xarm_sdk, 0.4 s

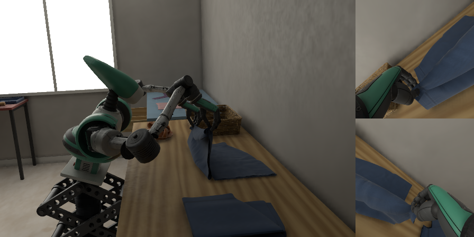R 567 -193 1011, 1 0 -100, 100 5 1, 0, tips 15 49 121, 18 60 127, 3 55 124, -12 50 121, -28 52 109. L 533 219 912, 0 1 -100, -100 -5 0, 1, tips 16 -42 122, 19 -60 126, 4 -58 125, -12 -53 122, -27 -55 109. Base. Camera 390 -1555 1393, 3 97 -24, 100 -4 -4
right.set_servo_cartesian([566.9, -193.2, 1011.5, 179.3, 0.1, 92.9])
right.set_gripper_position(0)
right.move_thumb(15.3, 48.9, 121.1)
right.move_index(17.5, 60.3, 126.7)
right.move_middle(2.6, 54.6, 124.4)
right.move_ring(-12.4, 49.8, 121.2)
right.move_little(-27.6, 52.3, 109.2)
left.set_servo_cartesian([532.6, 219.0, 912.0, -179.8, 0.3, -86.9])
left.set_gripper_position(12)
left.move_thumb(16.0, -42.4, 122.4)
left.move_index(18.9, -59.8, 125.8)
left.move_middle(4.0, -57.7, 124.7)
left.move_ring(-12.5, -53.0, 122.1)
left.move_little(-27.3, -54.5, 109.2)
base.move(0.0, 0.0, 0.0)

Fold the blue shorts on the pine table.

right.set_servo_cartesian([567.2, -193.0, 1011.8, 179.6, 0.1, 92.9])
right.move_thumb(19.0, 71.0, 108.4)
right.move_index(20.1, 37.9, 117.2)
right.move_middle(4.5, 47.9, 121.1)
right.move_ring(-12.4, 49.8, 121.3)
right.move_little(-27.5, 52.2, 109.3)
left.set_servo_cartesian([532.7, 218.9, 911.8, -180.0, 0.3, -86.9])
left.set_gripper_position(1)
left.move_thumb(19.0, -68.7, 108.7)
left.move_index(19.8, -40.0, 117.9)
left.move_middle(4.3, -50.1, 121.5)
left.move_ring(-12.4, -53.6, 122.0)
left.move_little(-27.2, -54.5, 109.2)
base.move(0.2, 0.0, 0.0)
